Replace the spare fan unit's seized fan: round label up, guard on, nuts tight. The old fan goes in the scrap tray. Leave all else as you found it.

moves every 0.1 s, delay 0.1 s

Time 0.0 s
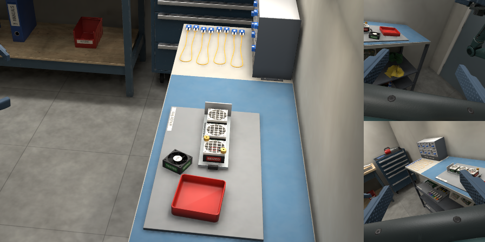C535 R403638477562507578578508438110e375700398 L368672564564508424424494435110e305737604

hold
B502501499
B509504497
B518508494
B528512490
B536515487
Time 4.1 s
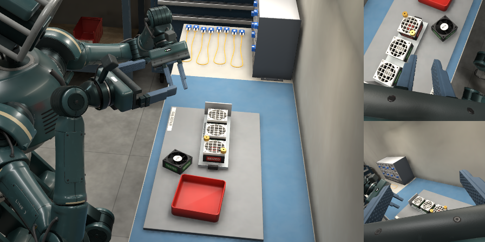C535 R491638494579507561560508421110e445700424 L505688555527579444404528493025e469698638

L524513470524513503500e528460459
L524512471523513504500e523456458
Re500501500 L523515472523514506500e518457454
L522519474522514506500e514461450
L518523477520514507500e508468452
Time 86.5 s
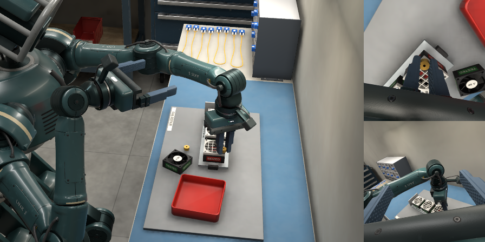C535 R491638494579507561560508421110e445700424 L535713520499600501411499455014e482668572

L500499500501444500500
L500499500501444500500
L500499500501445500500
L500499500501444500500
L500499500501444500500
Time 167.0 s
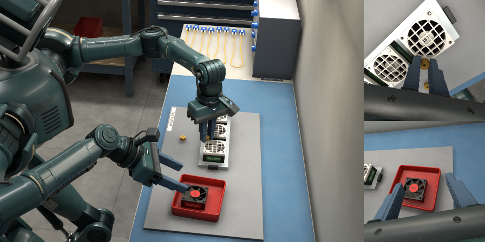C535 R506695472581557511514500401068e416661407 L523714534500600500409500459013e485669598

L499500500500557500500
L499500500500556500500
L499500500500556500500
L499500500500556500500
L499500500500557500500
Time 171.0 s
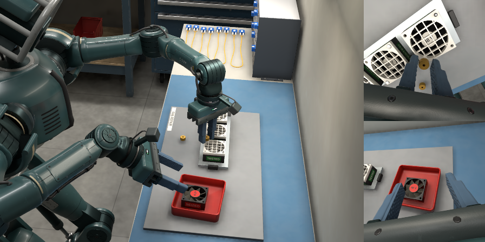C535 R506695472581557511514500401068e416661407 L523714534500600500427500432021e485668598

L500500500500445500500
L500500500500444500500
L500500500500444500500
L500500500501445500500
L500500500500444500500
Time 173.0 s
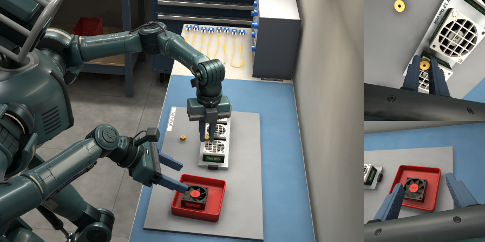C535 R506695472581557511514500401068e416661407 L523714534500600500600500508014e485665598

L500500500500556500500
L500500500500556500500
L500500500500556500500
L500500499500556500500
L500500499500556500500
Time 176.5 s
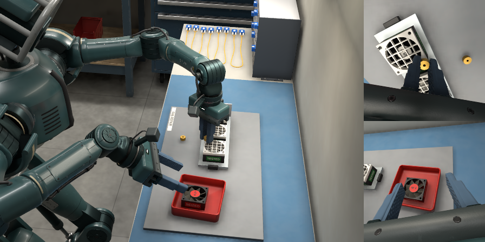C535 R506695472581557511514500401068e416661407 L523714534500600500432500574013e485670598

hold
hold
hold
L500500500500502500500
L500500500500504500500
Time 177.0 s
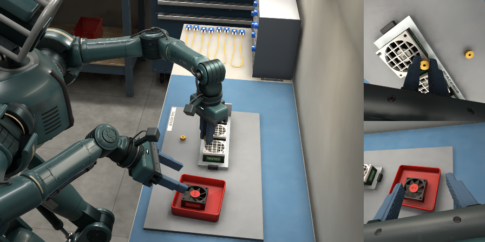C535 R506695472581557511514500401068e416661407 L523714534500600500441500581013e485670598

L500500500500511500500
L500500500500516500500
L500500500500513500500
hold
hold
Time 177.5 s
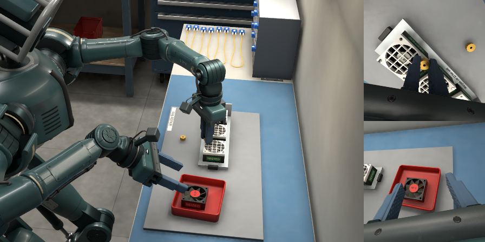C535 R506695472581557511514500401068e416661407 L523714534500600500456500590013e485670598

L500500500500501500512
hold
L500500500500500500500
hold
L500500500500499500500
L500498500500495500500
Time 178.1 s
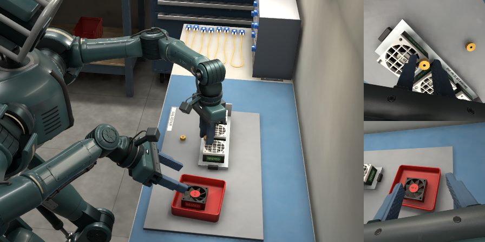C535 R506695472581557511514500401068e416661407 L523714534500600500456500590025e485670598

L500494500500488500500
L500489500500476500500
L499485500500465500500
L496486503500456500500
L492489506500452500500
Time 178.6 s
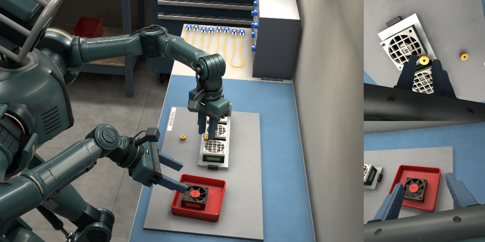C535 R506695472581557511514500401068e416661407 L523709534500600500425500566025e485668597

L489495511500451500500
L486498513500450500500
L484500514500450500500
L484500514500450500500
L484500514500450500500
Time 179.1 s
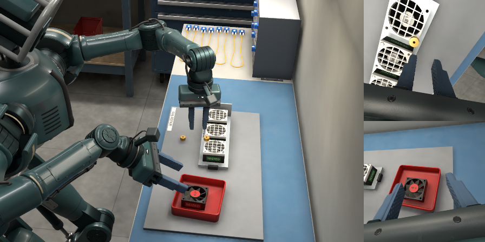C535 R506695472581557511514500401068e416661407 L516707540500600500401500483025e484666605

L484500514500450500500
L485500514500451501500
L485501514500451501500e494494518
L488503511500456500500e495495514
L492504507500462500500
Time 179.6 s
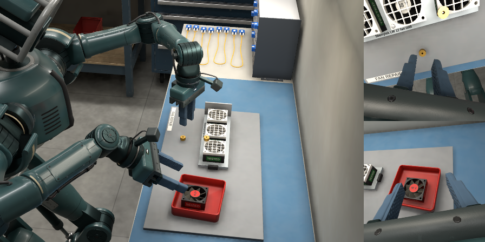C535 R506695472581557511514500401068e415661407 L508708548500600500450500413025e482665615

L496508504500467500500
L498510502500469500500
L499512501500470500500
L500513500499471500500
L500513500499471500500
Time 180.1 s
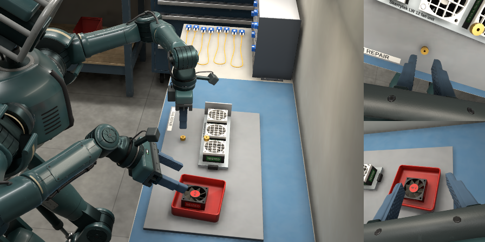C535 R506695472581557511514500401068e416661407 L506712549500600500506500400025e481666619

L500512500500471500500
L500512500500471501500
L500512499500472500500
L501510500500477500500
L500507500500483500500
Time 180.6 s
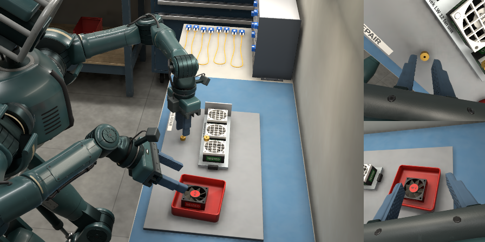C535 R506695472581557511514500401068e416661407 L507719549500600500554500416025e481668619

L500504500500491500500
hold
hold
hold
L500505500
L500510500
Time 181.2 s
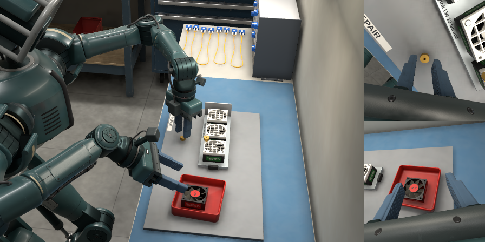C535 R506695472581557511514500401068e416661407 L507720549500600500563500422025e481669619

L500512500
L501511500
L501507500
L500503500
hold
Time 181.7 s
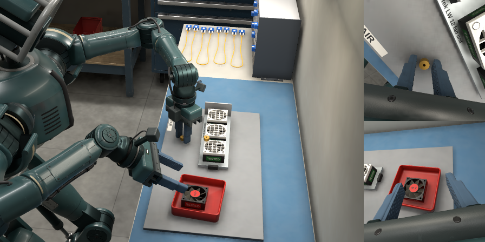C535 R506695472581557511514500401068e416661407 L507725549500600500563500422025e481671620

hold
L500500500500500500474
hold
hold
hold
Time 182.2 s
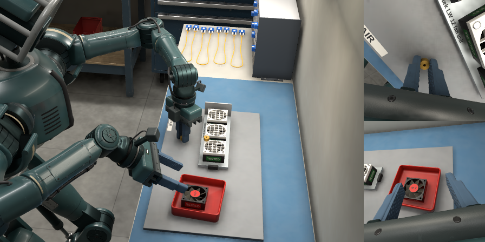C535 R506695472581557511514500401068e416661407 L507725549500600500563500422014e481671620

L500499500
L500494500
L500486500
L500473500
L501462499
L508457492
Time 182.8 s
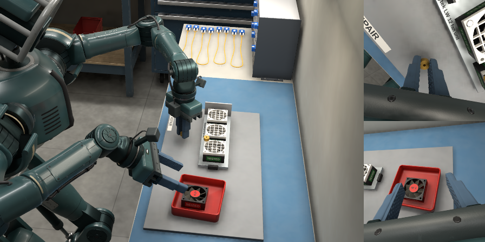C535 R506695472581557511514500401068e416661407 L507720549500600500563500422014e481669619

L516462482
L527477471
L535491463
L539500460500500500500
L539502460
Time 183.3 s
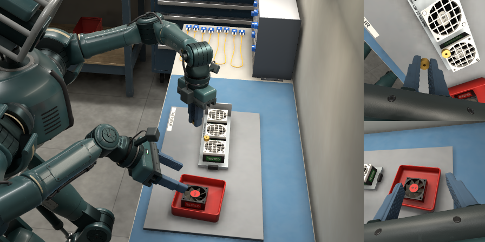C535 R506695472581557511514500401068e416661407 L517704538500600500563501422014e483661604

L536503464
L530504469
L520508480
L511511490
L505509497
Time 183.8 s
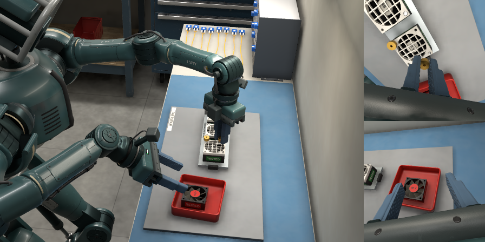C535 R506695472581557511514500401068e416661407 L533706521499600500563501422014e482663574

L502505499
hold
hold
L500504500
L500508500
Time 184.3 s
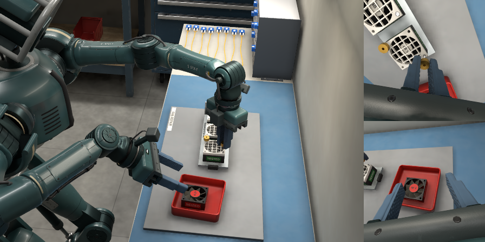C535 R506695472581557511514500401068e416661407 L534708520500600500563500422014e481664572

L501510500
L501509500500501500500
L500507500500505500500
L500505500500511500500
L500504500500516500500
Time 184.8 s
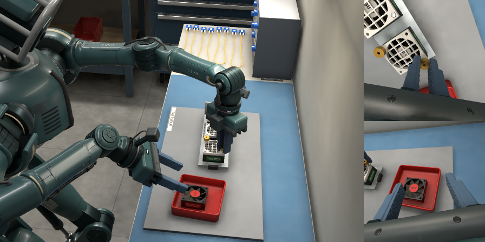C535 R506695472581557511514500401068e416661407 L535712520500600500561500421014e482666573

L500503500500518500500
L500502500500519500500
L500502500500519500500
L500502500500518500500
L500502500500516500500
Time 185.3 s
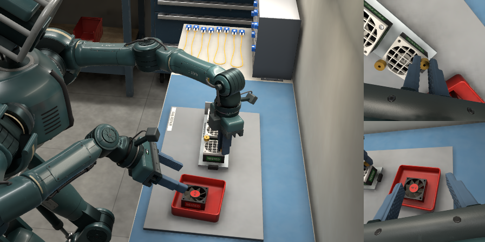C535 R506695472581557511514500401068e416661407 L535713520500600500533500406014e482667574

L500502500500510500500
hold
hold
L500502500500503500500
L500502500500509500500
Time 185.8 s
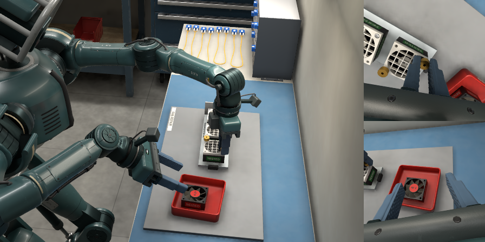C535 R506695472581557511514500401068e416661407 L535713520500600500518500402013e482667574

L500502500500525500500
L500502500500541500500
L500502500500550500500
L500502500500553500500
L500502500500554500500
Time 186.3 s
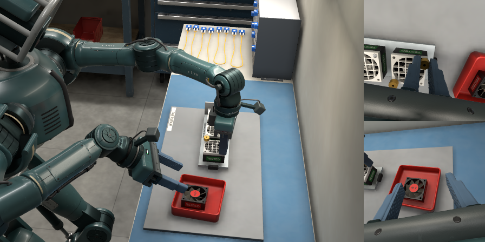C535 R506695472581557511514500401068e416661407 L535713520500600500468500405013e482667574

L500502500500552500500
L500502500500552500500
L500502500500553500500
L500502500501554500500
L500502500501554500500
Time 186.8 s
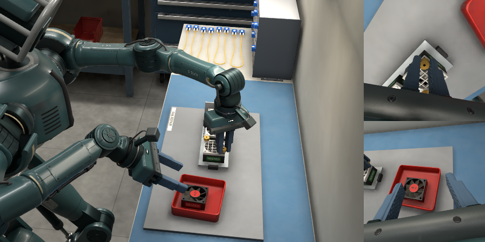C535 R506695472581557511514500401068e416661407 L535713520500600500404500470013e482667574

L500502500500553500500
L500502500500550500500
L500502500500539500500
L500502500500526500500
L500502500500519500500
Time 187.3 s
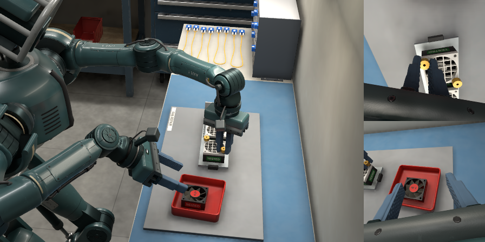C535 R506695472581557511514500401068e416661407 L535713520500600500416500554013e482667574

L500502500500518500500
L500502500500518500500
L500502500501517500500
L500502500501517500500
L500502500500517500500
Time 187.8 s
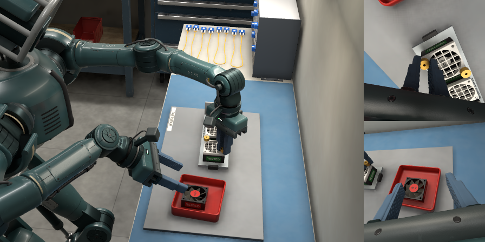C535 R506695472581557511514500401068e416661407 L535713520500600500438500579013e482667573

L500502500500518500500
L500502500500518500500
L500502500500517500500
L500502500500517500500
L500502500500517500500
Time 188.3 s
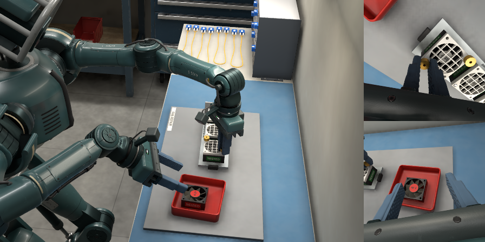C535 R506695472581557511514500401068e416661407 L535713520500600500465500594013e482668574

L500502500500518500500
L500502500500518500500
L500502500500518500500
L499502500500517500500
L499502500500519500500
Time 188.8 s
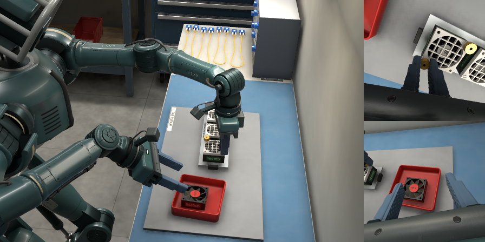C535 R506695472581557511514500401068e416661407 L535713520500600500496500600013e482668574

L500502500500531500500
L500502500500542500500
L500502500500534500500
L499502500500518500500
L499502500500509500500
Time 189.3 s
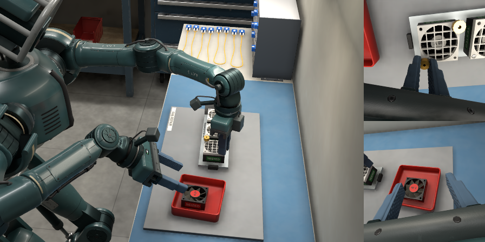C535 R506695472581557511514500401068e416661407 L535713520501600500547500588013e483668574

L500502500500507501500
L500502500500507501500
L500502500500506500500
L500502500500504500500
hold
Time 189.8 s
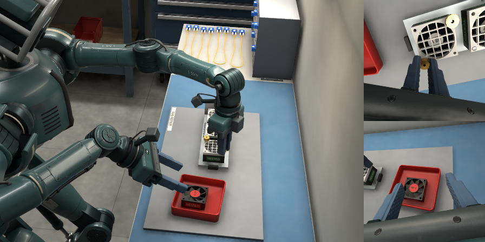C535 R506695472581557511514500401068e416661407 L535713520501600500559500581013e483668574

hold
L500500500
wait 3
L500501500500494500510
L500501500500486500508
L500501500500470500500
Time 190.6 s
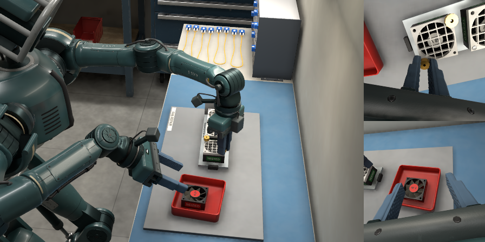C535 R506695472581557511514500401068e416661407 L535713520501600500558500582017e483668574

L500501500500454500500
L499500500500446500500
L499500500500444501500
L500500500500444501500
L500500500500444500500
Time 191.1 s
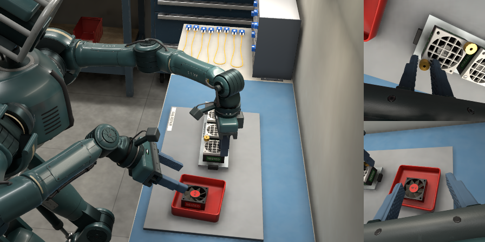C535 R506695472581557511514500401068e416661407 L534714520500600500485500599021e482668574

L500500500500444500500
L500500500500444500500
L500500500500445500500
L500500500500444500500
L500500500500444500500
